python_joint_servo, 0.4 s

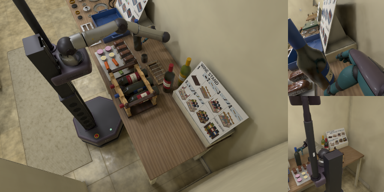R joints -3 89 -26 32 -98 -93 117, 641 136 144, -63 44 -65, 57 82 0, 96, tips 15 -9 124, 21 102 125, 4 103 125, -12 103 122, -28 102 104. Torso joints 873. Base. Camera 133 -928 1255, 20 44 -87, 90 -44 -2
arm.servo_j([-0.045, 1.560, -0.462, 0.563, -1.704, -1.632, 2.041])
arm.gripper.move(0.096)
arm.move_thumb(0.015, -0.009, 0.124)
arm.move_index(0.021, 0.102, 0.125)
arm.move_middle(0.004, 0.103, 0.125)
arm.move_ring(-0.012, 0.103, 0.122)
arm.move_little(-0.028, 0.102, 0.104)
torso.move(0.873)
base.move(0.000, 0.000, 0.000)

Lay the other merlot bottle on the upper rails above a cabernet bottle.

arm.servo_j([-0.099, 1.511, -0.458, 0.729, -1.696, -1.594, 1.947])
arm.move_thumb(0.015, -0.008, 0.124)
arm.move_index(0.021, 0.102, 0.126)
